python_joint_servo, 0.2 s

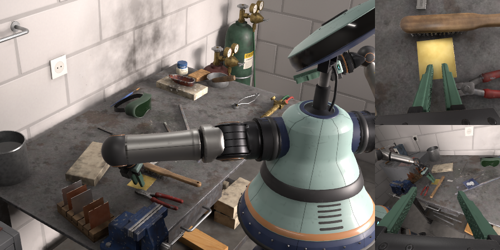R joints 48 38 -10 121 -77 83 5, 389 -91 398, 17 91 -38, 90 -30 -32, 80. L joints 51 86 -82 94 -77 37 -41, 409 442 16, 36 -26 -90, -61 -79 -1, 16. Torso joints 424. Camera -1057 577 1107, 85 -18 -50, -18 -98 3
right.servo_j([0.836, 0.664, -0.171, 2.104, -1.341, 1.443, 0.093])
right.gripper.move(0.080)
left.servo_j([0.886, 1.497, -1.429, 1.647, -1.336, 0.644, -0.714])
left.gripper.move(0.016)
torso.move(0.424)

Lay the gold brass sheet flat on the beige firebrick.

right.servo_j([0.839, 0.663, -0.173, 2.104, -1.342, 1.444, 0.094])
left.servo_j([0.876, 1.518, -1.444, 1.719, -1.433, 0.606, -0.578])
